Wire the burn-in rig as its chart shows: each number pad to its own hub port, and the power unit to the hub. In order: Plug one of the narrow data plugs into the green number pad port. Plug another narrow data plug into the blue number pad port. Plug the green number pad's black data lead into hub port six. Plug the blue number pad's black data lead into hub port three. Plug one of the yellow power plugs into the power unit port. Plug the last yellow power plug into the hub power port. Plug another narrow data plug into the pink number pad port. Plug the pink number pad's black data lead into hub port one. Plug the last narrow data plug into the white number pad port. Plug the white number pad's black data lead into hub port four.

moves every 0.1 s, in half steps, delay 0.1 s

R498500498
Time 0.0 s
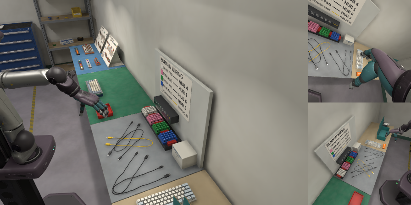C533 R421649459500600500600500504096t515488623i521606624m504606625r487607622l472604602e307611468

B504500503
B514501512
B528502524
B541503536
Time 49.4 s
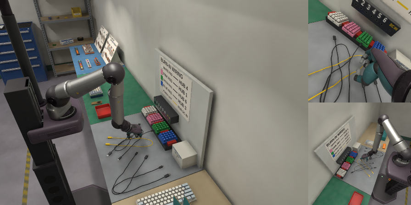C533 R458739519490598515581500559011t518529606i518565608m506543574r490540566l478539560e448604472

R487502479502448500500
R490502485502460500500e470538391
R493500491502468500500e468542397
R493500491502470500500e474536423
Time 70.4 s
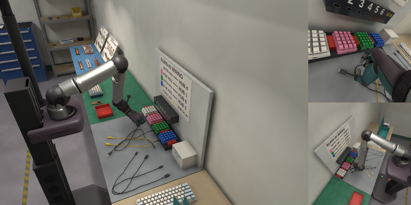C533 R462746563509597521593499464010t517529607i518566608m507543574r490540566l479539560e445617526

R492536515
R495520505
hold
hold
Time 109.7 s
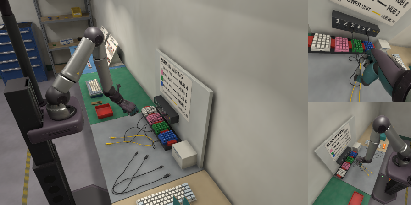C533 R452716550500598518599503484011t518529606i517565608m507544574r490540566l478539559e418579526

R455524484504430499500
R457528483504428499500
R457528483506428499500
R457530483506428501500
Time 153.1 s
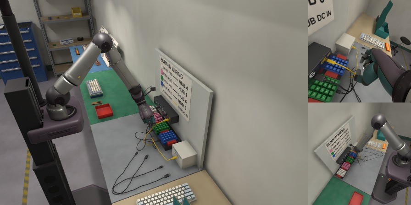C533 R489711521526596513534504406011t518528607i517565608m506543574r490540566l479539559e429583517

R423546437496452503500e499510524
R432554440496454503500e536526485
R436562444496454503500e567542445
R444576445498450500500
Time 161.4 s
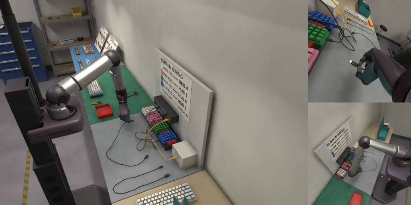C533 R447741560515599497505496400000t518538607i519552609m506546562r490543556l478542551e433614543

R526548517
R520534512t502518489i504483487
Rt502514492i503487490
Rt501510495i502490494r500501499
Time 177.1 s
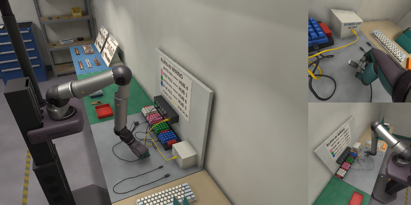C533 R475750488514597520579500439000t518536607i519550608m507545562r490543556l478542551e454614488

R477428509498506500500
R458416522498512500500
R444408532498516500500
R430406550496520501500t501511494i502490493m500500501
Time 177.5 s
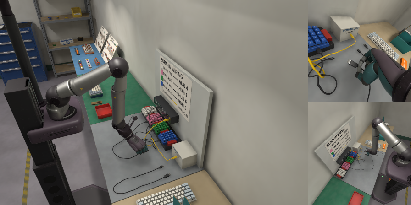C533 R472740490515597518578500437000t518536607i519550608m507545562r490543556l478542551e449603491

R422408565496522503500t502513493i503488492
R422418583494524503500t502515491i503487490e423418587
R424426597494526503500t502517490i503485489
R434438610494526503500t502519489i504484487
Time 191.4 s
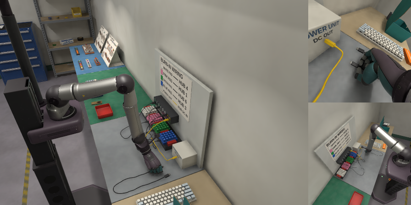C533 R497760469521597512549500413001t518533606i519555608m506544574r490540566l479539559e456624484

Rt501515492i502486492m500500497r500500497
Rt501516492i503485491m500500497r500500497l501500498
Rt502517490i504484489m500500497l500500498
Rt502518489m500500497r500500497l500500498
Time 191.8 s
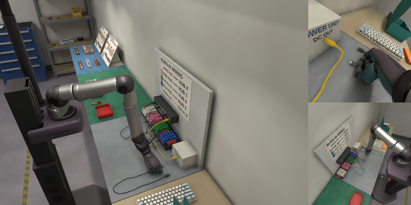C533 R496760469521597512549500413000t518537605i519552607m506544570r490540562l479539556e456624484

Ri504483488m500500497r500500497l500500498
hold
Rm500500497r500501497l500501498
hold
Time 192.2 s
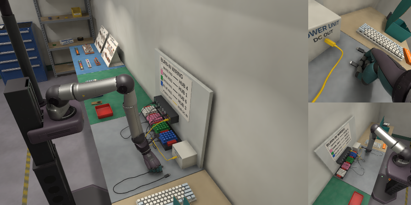C533 R496760469521597512549500413000t518537606i519552607m506544567r490540559l479539554e456624484

R500500500t502519489m500500497l500501498
R500490500
R498478500t502519488m500501498r499501499l500501499
R498464500
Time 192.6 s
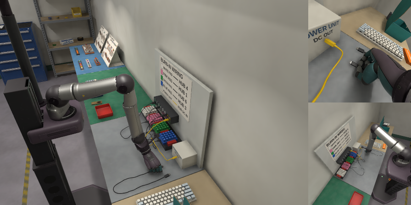C533 R496760470521597512549500413000t518538606i519552608m506544564r490541557l478541552e456624484

R498454500t502515491i504485490l500501499
R500454500t501511494i502489493m500501499r500501499l500501499
R498460498t501509495i502490494
R498474498r500502499e494478497
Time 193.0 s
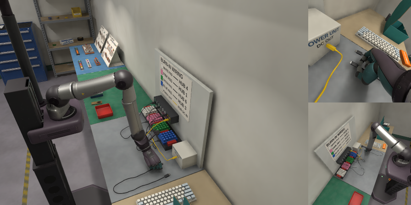C533 R496755470521597512549500413000t518538606i519552608m506545562r490542556l478542551e455618485

Rr500501500e497492494
hold
hold
hold
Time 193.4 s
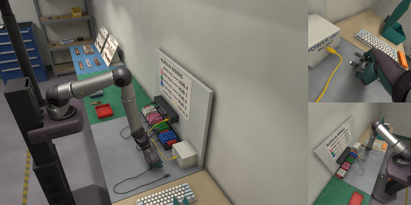C533 R496751470521597512549500413000t518538606i520552609m506546562r490543556l478542550e454615484

R498482500
R494466503
R487444506500502500500
R473432512498504500500
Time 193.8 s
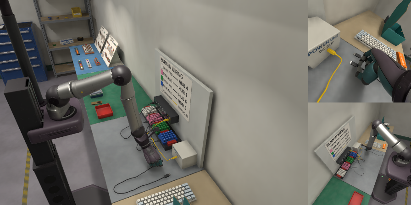C533 R496747470521597512549500413000t518538606i520552609m506546562r490543556l478542550e453613484

R458420520
R441414530498506500500
R423414542498506502500t501511493i502488492m500499501
R410420552496508503500t501513492i502487491
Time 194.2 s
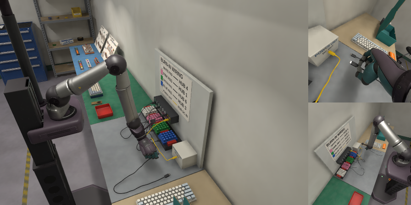C533 R489735473521597510546499411000t518538606i520552609m506546562r490543556l478542550e448601488

R401428563496510503500t502515491i503485489
R398438570496510503500t502517490i503484488
R397446576497510504500t503519488i504482486
R398454580497510504500i504481485e454456548
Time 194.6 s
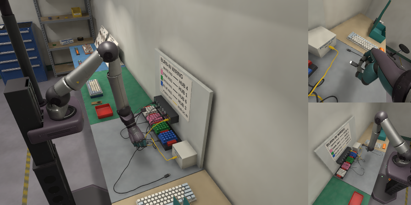C533 R473723484521598507542498409000t518538607i519552609m506545563r490543556l478542550e439588496

R399462588497510504500t503519487e458466550
R399468592497512504500e462476551
R404474597497512504500e467484557
R406478601497512504500e471492558
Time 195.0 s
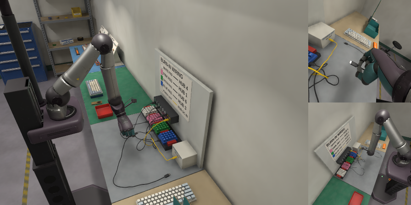C533 R457716498519598504536497407000t518538607i519552609m506545563r490543556l478542550e432581505

R413484606497512504500e478502559
R418490612497512504500e482514563
R425496617497512504500e490524564
R429502620497512504500e495532567
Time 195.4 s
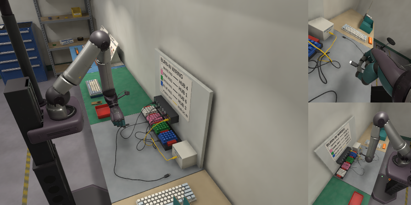C533 R443713516518598501530495405000t518538607i519552609m506545563r490543556l478542550e427581515

R438510625497512504500
R446516626497512504500
R456524629497512504500
R466530627497512504500t503518489i504483487
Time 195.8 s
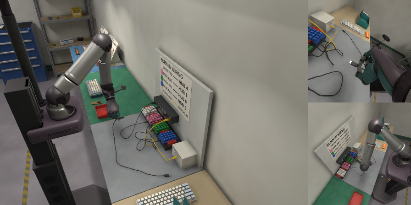C533 R434715534516599497524494403000t518538607i519552609m506545563r490543556l478542550e427587526

R479538628499512504500t502514492i503486490m500501499r500500499
R488546627499510504500t501510495i502490494
R500554621499510504500t502512493i503488492
R509564616499510504500t502513492i503487490
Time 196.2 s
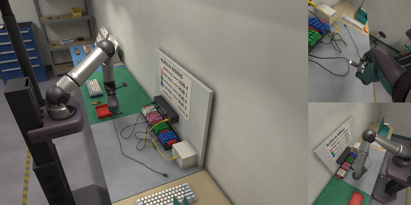C533 R430722559513599494517492402000t517538607i519552609m506546562r490543555l478542550e427599539

R518574609t502515491i503485489m500500501
R527580601500508502500t502517489i504483487r500500501
R533584584500506502500t502519488i504482486
R535582568500506500500t503520487i504481485
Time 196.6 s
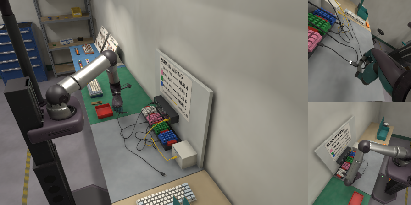C533 R433734577510599492512491401000t518538607i519552609m506546562r490543555l478542550e427617550

R535576548
R531564534
R527548521502500500500
R520534514
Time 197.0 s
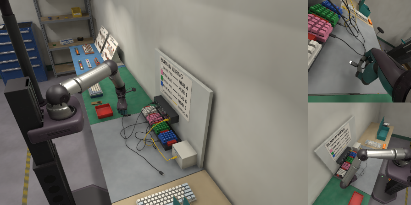C533 R439746586510599491509490401000t517538607i519552609m506546563r490543556l478542550e425634556

R513518506t502516490i503484488r500500499
Rt501511493i502488492m500500499r500501499
Rt501510494i502490493
hold
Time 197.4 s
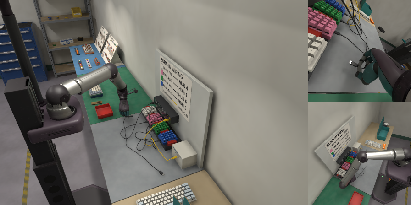C533 R441750587510599492510491401000t518538607i520552609m506546562r490543555l478542550e424640557

hold
hold
hold
hold
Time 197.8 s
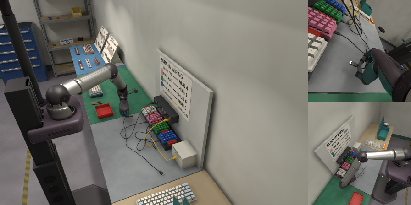C533 R441750587510599492510491401000t517538607i519552609m507546562r490544555l478542550e425640557

hold
R508498501502500500500
R519498506504500499500
R532498512506500499500
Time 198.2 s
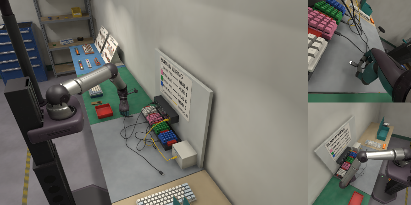C533 R442750588510599492510491401000t517538607i519552609m507546562r490544555l478542550e425640557

R540498515506500501500
R545496516508498501500
R546496516508498501500
R545496516508498499500
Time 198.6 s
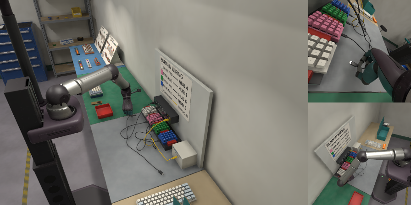C533 R448750590509599496510495401000t517538607i519552609m507546562r490544555l478542550e426641556

R545496516508500499500
R540496515506500499500
R534498512
R525498507
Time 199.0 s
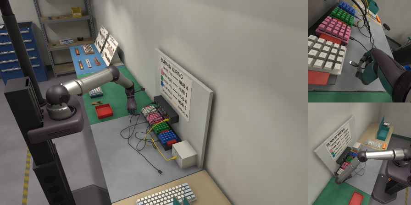C533 R456749594510600500510499401000t517538607i519552609m507546562r490544555l478542550e427643555

R517498506
hold
R502498500502500500500
hold
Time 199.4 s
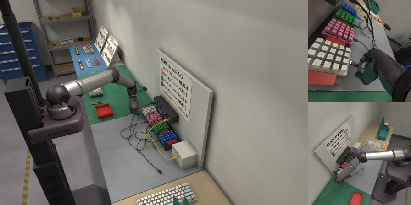C533 R459749595510600500510499401000t517538607i519552609m507546562r490544555l478542550e427646555

hold
hold
R499498494504488499500
R501498492506478501500e507466495
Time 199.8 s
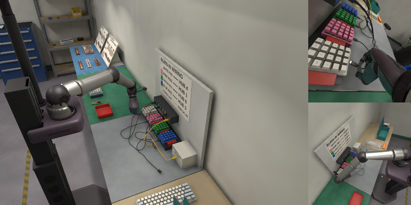C533 R459749595510600501510500401000t517538607i519552609m507546562r490544555l478542550e427645555

R502498488506470501500
R502496488504468499500
R504498485502468500500
R504498487502470500500
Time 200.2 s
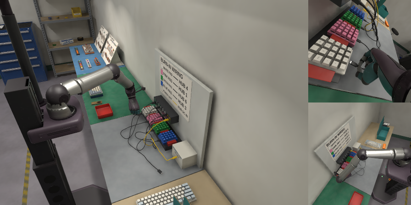C533 R459749594509599505527503404000t517538607i519552609m507546562r490544555l478542550e428639553

R507498491500480500500
R506498497
R506498501500496500500
R508498501
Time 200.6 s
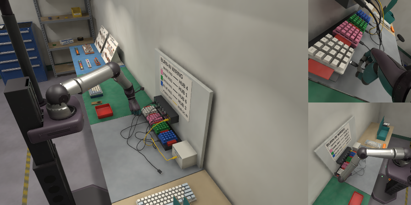C533 R460750593508599506537503407000t517538607i519552609m507546562r490544555l478542550e429636552

R510498501
R510498501t502512493i503488492m500500501r500500501
Rt502514492i503486490
R508496501t503515490i504485488
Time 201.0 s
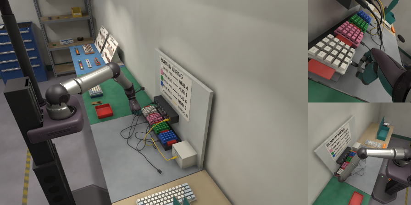C533 R461750593508599507538503408000t517538607i519552609m507545562r490544556l478542550e429637552

Rt503517489i504483487
Rt503519487i504482485
Rt504520487i505481485
hold
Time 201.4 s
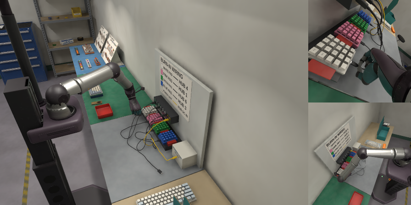C533 R461750593508599506538503408000t517538607i519552609m507545562r490544556l478542550e429637552

hold
R510496503
R515496504
R519496506
R521496505
hold
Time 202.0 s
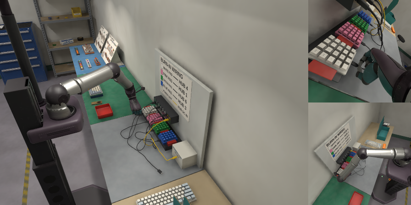C533 R462750593508600506538503408000t517538607i519552609m507545562r490544556l478542550e429637552

hold
R510496501
R506496499
R502496498
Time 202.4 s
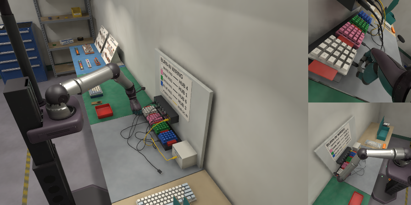C533 R462750594507600506538503408000t516539607i519552609m507545562r490544556l478542550e429638552

R497496496
hold
R497498496
hold
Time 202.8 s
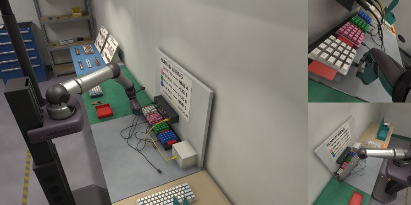C533 R462749594508599507538503408000t516539607i519552609m507545562r490544556l478542550e430637552

hold
Rt504517488i504483486m500499501r499499500l500499501
Rt503507495i502494493m500500502r500497503
Rt501496500i499508498m500497507r500497507l501498505
Rt500490500i498513499m500499510r500498508l501498506
Rt500488501i498514500r500499506
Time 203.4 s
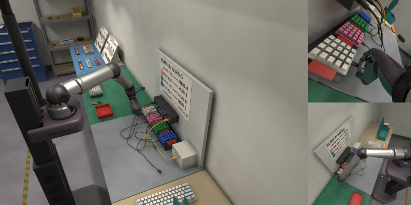C533 R462750593508599507538503407000t517538606i520554608m507544565r490541559l478541552e429637552

Rt500492501i499508501m500501505r500500504
Rt500498500i499502500l500500502
Ri500499500
R497488496l500500502
R496474497
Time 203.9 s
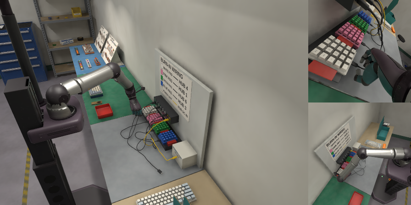C533 R462749593508599507538503407012t517528607i517566608m507544574r490540566l478539558e429637552

R486454488
R471438478l501500501
R454424460
R446414439e498390470
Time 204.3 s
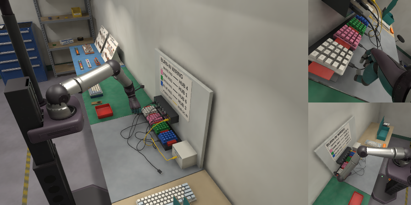C533 R460744592508599507538503408011t517529607i518565608m507544574r490540566l478539559e430631551

R443412421500504500500
R447414404500510500500
R454418393500518498500
R463424386500522498500
